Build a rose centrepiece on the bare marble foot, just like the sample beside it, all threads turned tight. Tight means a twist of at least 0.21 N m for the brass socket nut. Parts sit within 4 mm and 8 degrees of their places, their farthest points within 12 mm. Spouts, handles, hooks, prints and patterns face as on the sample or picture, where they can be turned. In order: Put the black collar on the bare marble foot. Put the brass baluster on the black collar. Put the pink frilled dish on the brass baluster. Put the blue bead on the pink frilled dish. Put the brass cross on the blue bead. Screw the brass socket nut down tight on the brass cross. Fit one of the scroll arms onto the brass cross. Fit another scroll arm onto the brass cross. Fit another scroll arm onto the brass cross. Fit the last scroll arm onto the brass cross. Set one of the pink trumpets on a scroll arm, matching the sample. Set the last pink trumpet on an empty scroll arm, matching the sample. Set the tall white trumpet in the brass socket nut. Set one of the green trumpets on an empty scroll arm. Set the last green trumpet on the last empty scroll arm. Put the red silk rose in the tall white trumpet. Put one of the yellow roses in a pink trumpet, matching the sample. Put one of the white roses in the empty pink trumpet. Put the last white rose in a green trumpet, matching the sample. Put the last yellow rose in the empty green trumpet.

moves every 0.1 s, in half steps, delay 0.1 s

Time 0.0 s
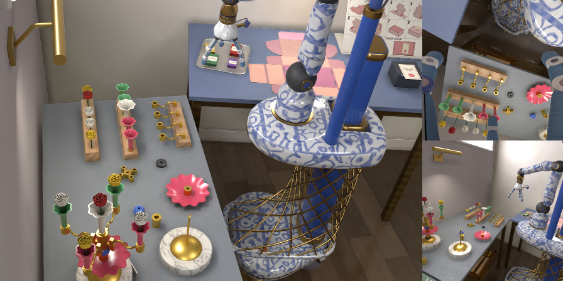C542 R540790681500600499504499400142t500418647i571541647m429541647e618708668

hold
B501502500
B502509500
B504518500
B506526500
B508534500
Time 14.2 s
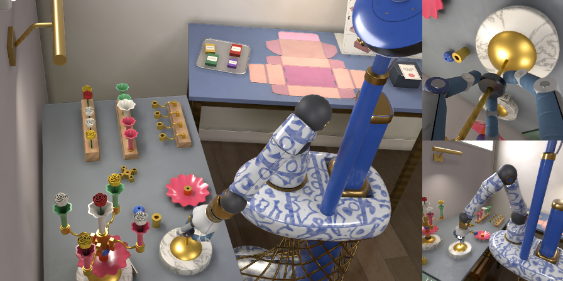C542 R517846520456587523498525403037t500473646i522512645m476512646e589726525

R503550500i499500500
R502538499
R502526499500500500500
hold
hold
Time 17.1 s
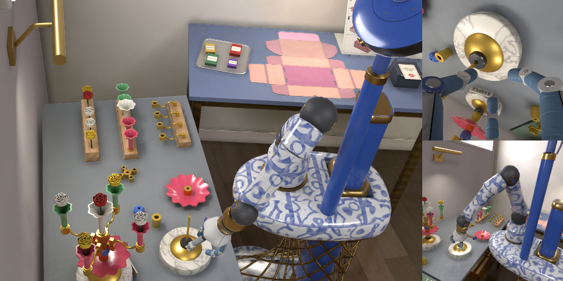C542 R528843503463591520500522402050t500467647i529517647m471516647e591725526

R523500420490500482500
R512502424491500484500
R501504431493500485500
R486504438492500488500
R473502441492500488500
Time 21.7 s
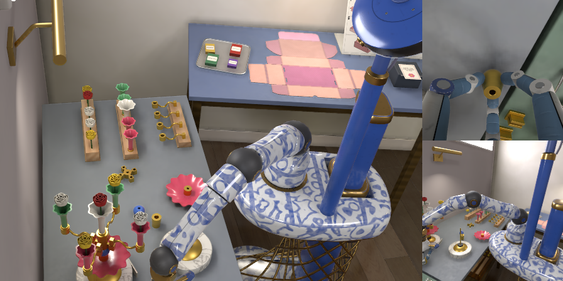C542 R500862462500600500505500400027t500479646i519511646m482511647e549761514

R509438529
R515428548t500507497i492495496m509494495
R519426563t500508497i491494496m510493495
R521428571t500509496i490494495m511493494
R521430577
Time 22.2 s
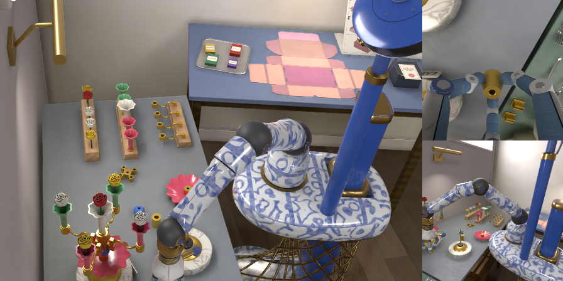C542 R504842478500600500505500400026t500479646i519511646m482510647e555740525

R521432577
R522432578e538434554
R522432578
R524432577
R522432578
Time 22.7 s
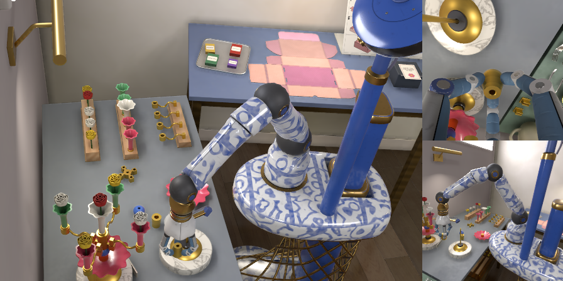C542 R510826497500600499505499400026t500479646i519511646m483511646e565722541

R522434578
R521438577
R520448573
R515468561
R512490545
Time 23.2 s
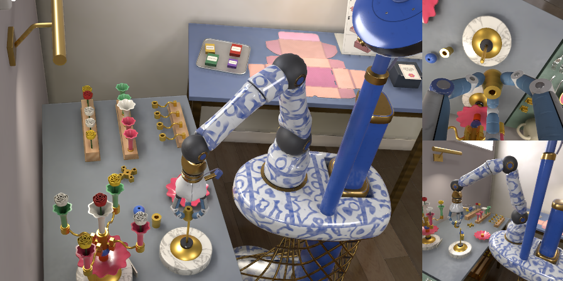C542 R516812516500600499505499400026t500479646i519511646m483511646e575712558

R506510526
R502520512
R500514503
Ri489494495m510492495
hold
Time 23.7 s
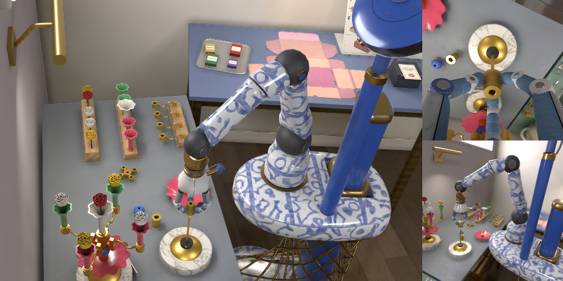C542 R516814520501600500505500400026t500479646i518511646m482510646e575712559

hold
R500508500500502500500
R501516502
R501516502
R500514500
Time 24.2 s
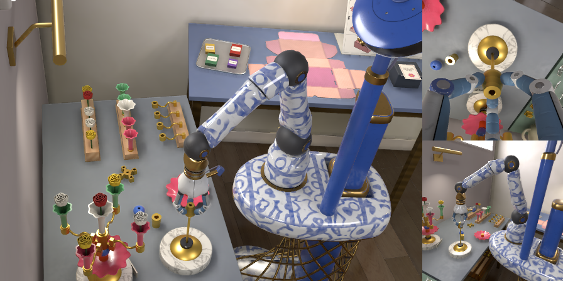C542 R517817520501600500504500400026t500479646i518511646m482510647e574712558

R500508500
hold
hold
hold
hold
R500514500t500507497i492495496m508494496
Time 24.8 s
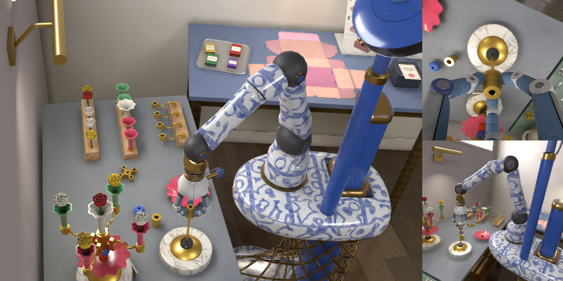C542 R516819520501600500504500400026t500479646i518511646m482510647e574712557

R500530500500500503500t500506498i493496497m507495497
R502536499506500513500i495496497m506495497
R504538499513500521500t500505499i495497498m505496498
R506538498516500528500i496497498
R506540498517500533500
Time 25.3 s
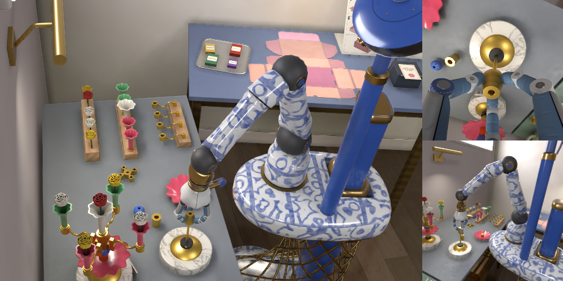C542 R517828520486599508504509400027t500478647i519511646m482510647e575714552

R506544498516500534500t500504498m505496498e528514447
R506546498517500533500i497497499
R506546498517500533500
R506546498513500528500
R503550500508500519500m505498498
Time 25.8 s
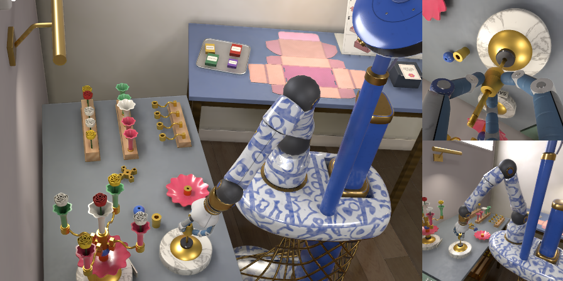C542 R518842520457588523499525403027t500479647i520510646m481510647e583720535

R500550500
R498540501i495499500
R498526501
R498512501i494500499m504496498
hold
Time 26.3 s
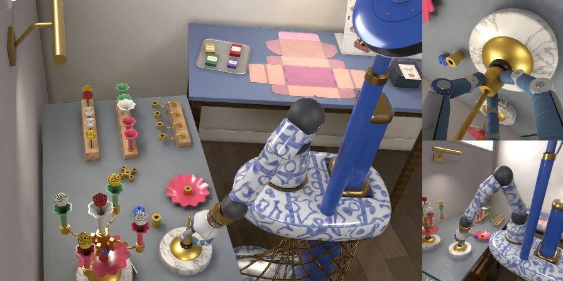C542 R518849520456586523498525403027t500479646i520509646m481510647e584726525

hold
Rt500502500i498500500m503499499
Rt500501500i500500501m500501500
Rt500499500i501501500m499501500
R498504501t500498500i502501501m499501500
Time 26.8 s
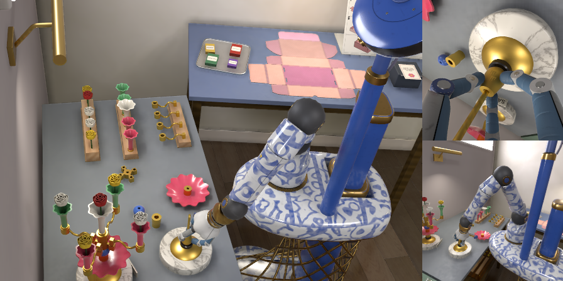C542 R518849520456587523498525403028t500478647i520509646m480511648e584726525

Rt500497500i503502501m498501500
Rt500497500i504502501m498501500
Rt500494500i508506501m494504500
Ri508506500m495503499
Ri505505500
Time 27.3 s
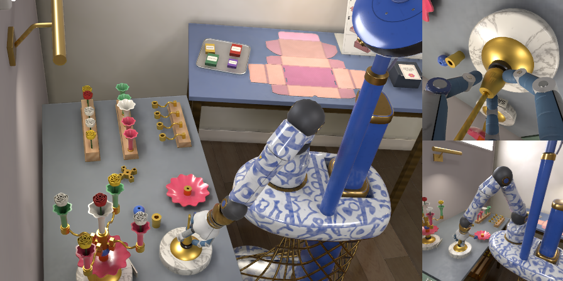C542 R517850520456586523498525403042t500471647i527515646m475514647e584727525

Ri500501500
Rm500501500
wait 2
R506488498
R512474492
R519464492
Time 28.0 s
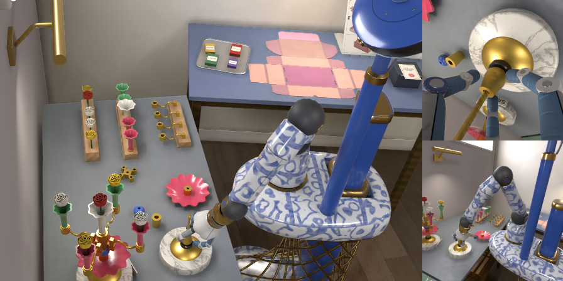C542 R518848519456586523498525403043t500471647i526515646m475515647e585725527

R521458490
R515456493
R509454495
R506442498499500496500
R503430500496500493500
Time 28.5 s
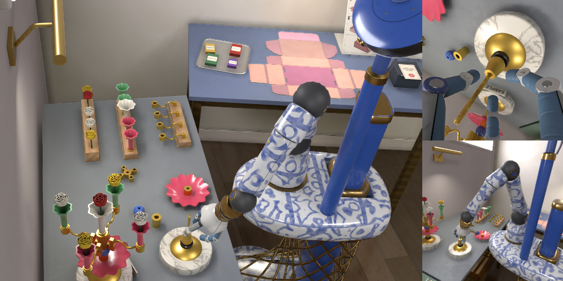C542 R523836517456587523498525403043t500471647i526515646m475515647e588717539

R499428508495502491500
R497436515497502490500
R491450523498500491500
R486468533496500493500
R481484542496500493500
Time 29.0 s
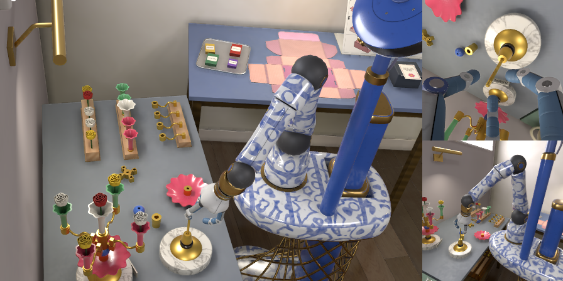C542 R521819522464592519500520402043t500471647i526515646m475515647e587710557

R476498549496500493500
R470512560495500491500
R468524570495500488500
R470532578494500487500
R472536587493500485500
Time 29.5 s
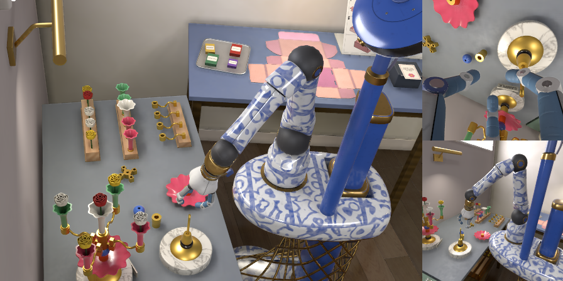C542 R514823539474596514502515401043t500471647i526515646m475515647e583710562

R479538592493500485500
R488540594493500485500
R500540592494500487500
R508540590494500487500
R513540586493500485500
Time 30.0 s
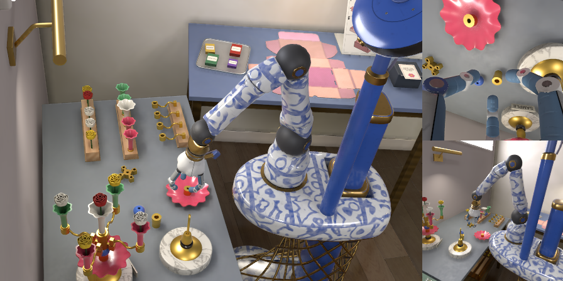C542 R512834564487599507503507400043t500471647i526515646m475515647e574711565

R516544581493500485500
R516552571494500487500e444518508
R512558561495498488500e434524509
R509562545496498493500e432528513
R506562529498500494500
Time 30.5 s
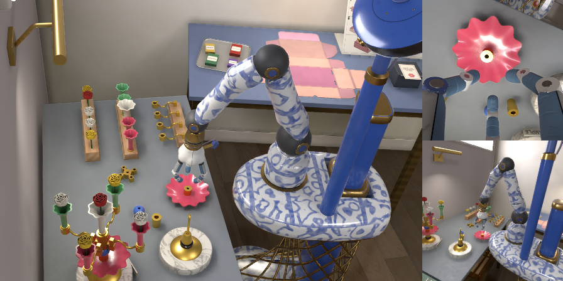C542 R516849582499600500504501400043t500471647i526515646m475515647e557717568

R505550515
R501534504
R500518500
R500504500
hold
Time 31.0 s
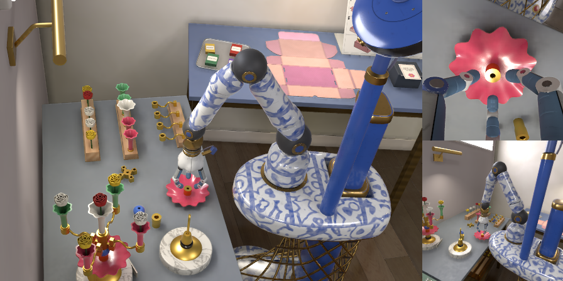C542 R516857583500600500504500400043t500471647i526515646m475515647e549721570

hold
R500508500
R502520499
R502528499
R500532500
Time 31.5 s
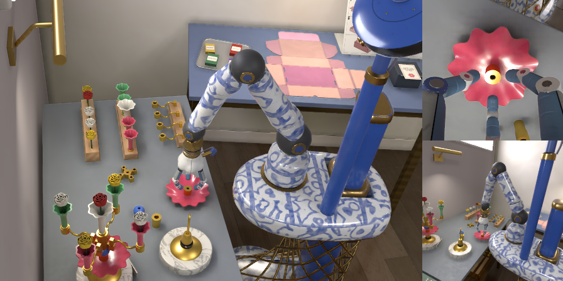C542 R517860583500600500504500400043t500471647i526515646m475515647e546723571

R500530500
R500522500
R500512500
hold
hold
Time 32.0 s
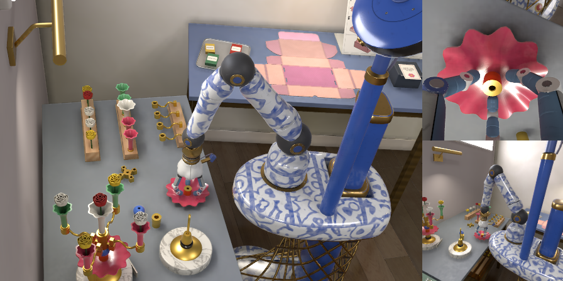C542 R517866583500600501504500400043t500471647i526515646m475515647e541727573

Rt500503500i498499500m503498500
Rt500506500i496498500m505497500
hold
Rt500506500i496498500m505497500
Rt500506500i496498500m505497500
Rt500506500i496498500m505497500
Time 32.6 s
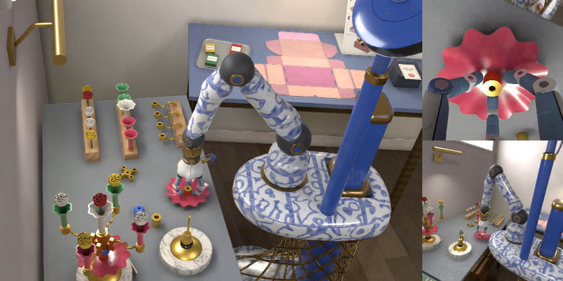C542 R517866583500600500504500400031t500478647i522513646m480512647e542727573

Rt500506500i496498500m505497500
Rt500500499i496498500m501499499
Ri496498500
Rt500504499i499499500m503498499
Rt500508498i496498498m508495497
Rt500510497i494496497m511494496
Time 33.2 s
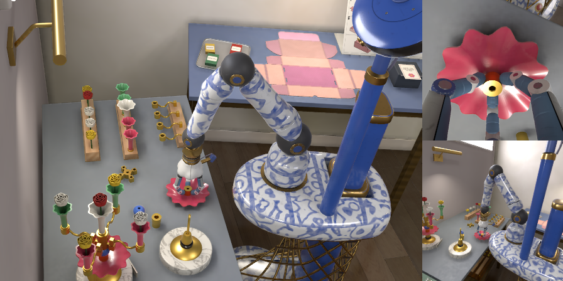C542 R517866583500600500504500400024t500481647i518510647m482510647e542727573

Ri493496496
hold
hold
R500484500m509493496
R500466500
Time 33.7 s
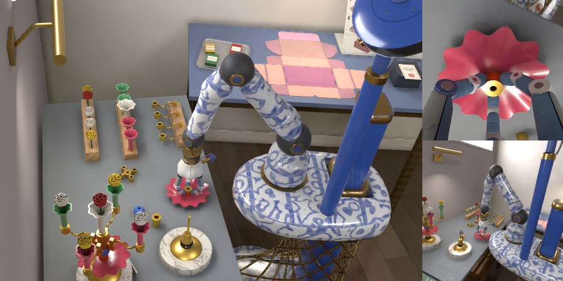C542 R516865583500600500504500400023t500482647i518510646m483511647e543726572

R502444496
R501424489
R500418479t500509496i491495496m511492494
R499420472t500510496i490495495m512492494
R499428462i489494495m512491493
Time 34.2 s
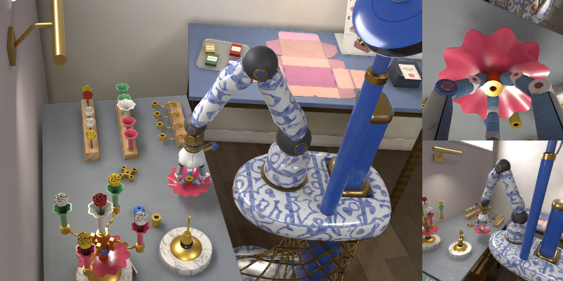C542 R517844578500600500504500400022t500482647i517510646m483510647e560715568

R500436450
R499444440
R498450433m512492494
R498452423
R500450413
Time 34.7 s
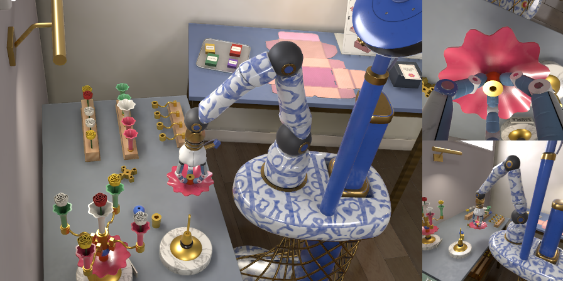C542 R516829560500600501504501400022t500482647i517510646m483510647e574711567

R499450409
R499450409
R499448409
R499448409
R500454411e505502475
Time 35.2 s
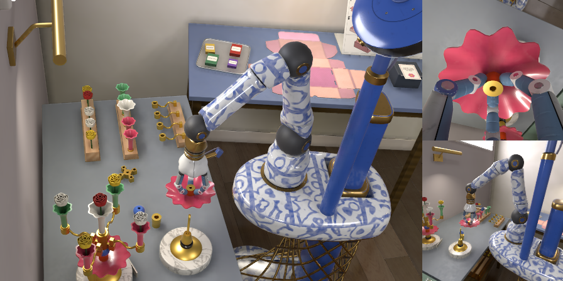C542 R516817537500600501504501400022t500482647i517510646m483510647e579710565

R500464416
R500480429
R500500448
R498516470
R498522488
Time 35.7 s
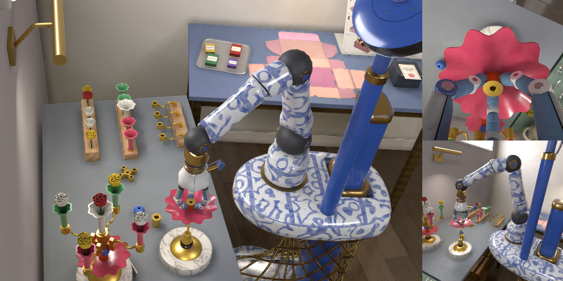C542 R516814520501600501504501400022t500482647i517510646m483510647e577712557

R500514497
hold
R501500502
hold
hold
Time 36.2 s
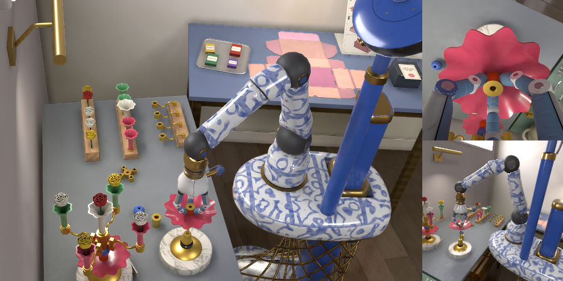C542 R516816520501600500504500400022t500482647i517510646m483510647e576712556

hold
R501506502500500503500
R501514502501500504500
R500514500
R500512500
R500506500
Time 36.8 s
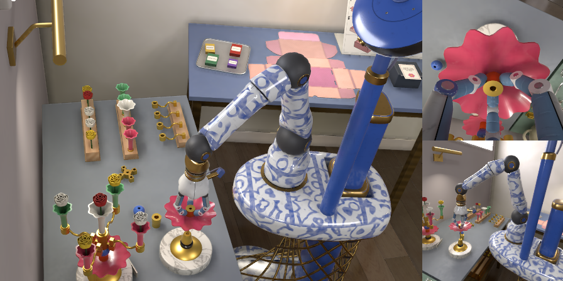C542 R516819520499600501504501400022t500482647i517510646m483510647e576712555

hold
hold
R500510500
R500524500
R500538500
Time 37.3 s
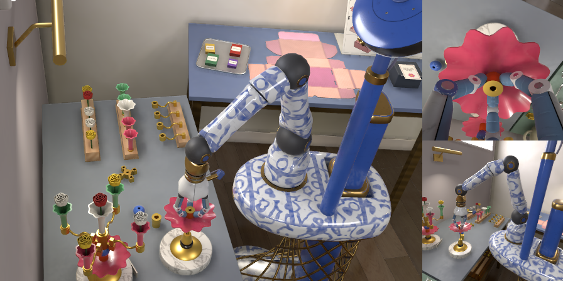C542 R516822520499600501504501400022t500482647i517510646m483510647e575713554

R501546502
R500550500
R500552500
R500548500
R500542503
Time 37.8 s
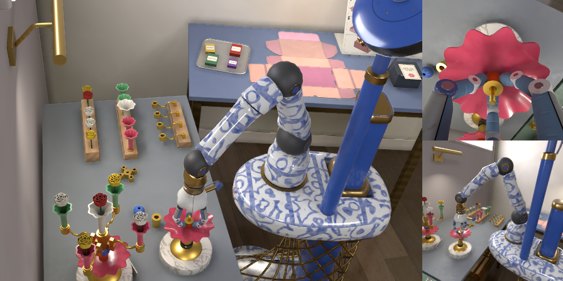C542 R516835520499600501504501400022t500482647i517510646m483510647e569717548

R501530502
R500518500
R500508500
hold
hold
